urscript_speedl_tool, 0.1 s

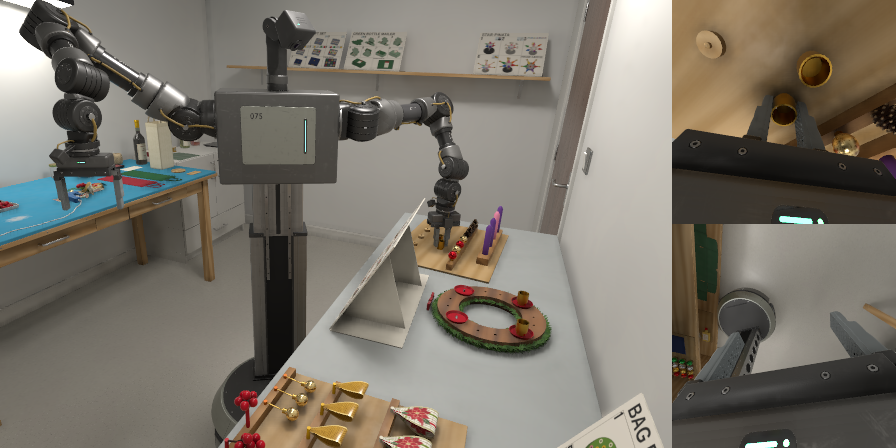R -573 331 974, 0 100 0, -99 0 -16, 110. L 415 613 1476, 0 100 0, 98 0 18, 28. Base. Camera 645, 1 35 94, 100 -3 0

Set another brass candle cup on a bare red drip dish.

speedl(in_tool([0.000, 0.000, 0.000, 0.00, 0.00, 0.00]), a=5) # right
rq_move(0) # right
speedl(in_tool([-0.028, -0.014, -0.169, 0.00, 0.00, -0.07]), a=5) # left
rq_move(255) # left
set_base([0.000, 0.000, 0.00])
